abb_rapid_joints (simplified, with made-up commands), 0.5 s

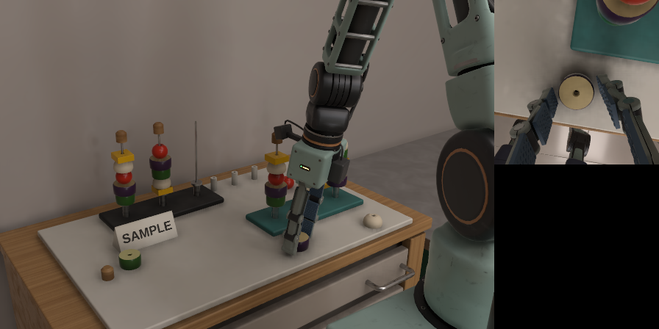R joints 19 25 6 129 12 18 -52, 431 -63 38, 16 8 -98, 46 -89 1, 55. Torso joints 435. Base. Camera -242 476 517, 78 -50 -37, -54 -84 0
MoveAbsJ [19.0,25.4,6.4,129.2,11.8,18.0,-51.7], v10, fine, tool0;
g_MoveTo 54.7;
Set_torso [434.6];
Set_base [0.0,0.0,0.0];

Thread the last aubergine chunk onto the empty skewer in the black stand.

MoveAbsJ [19.1,25.6,6.5,129.2,11.9,17.7,-51.8], v10, fine, tool0;
g_MoveTo 35.6;
Set_base [-0.2,-0.2,0.0];
